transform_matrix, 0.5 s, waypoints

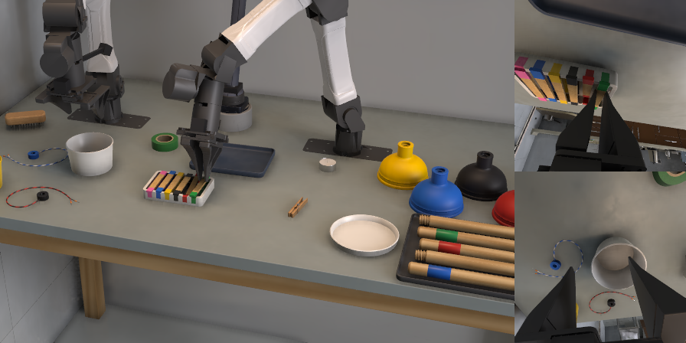R 267 -250 115, -5 -1 -100, 1 100 -1, 75. L 332 47 34, 50 1 -87, -2 100 0, 11. Camera 1811 597 890, -85 -25 -47, -28 96 0
right matrix: -0.999 0.009 -0.047 0.267 0.010 1.000 -0.011 -0.250 0.047 -0.011 -0.999 0.115; gripper: 0.075
left matrix: -0.865 -0.018 0.501 0.332 -0.016 1.000 0.007 0.047 -0.501 -0.002 -0.865 0.034; gripper: 0.011

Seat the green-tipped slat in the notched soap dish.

right matrix: -0.999 0.009 -0.049 0.266 0.010 1.000 -0.011 -0.250 0.049 -0.011 -0.999 0.115
left matrix: -0.868 -0.021 0.496 0.330 -0.019 1.000 0.009 0.047 -0.496 -0.002 -0.868 0.034; gripper: 0.008
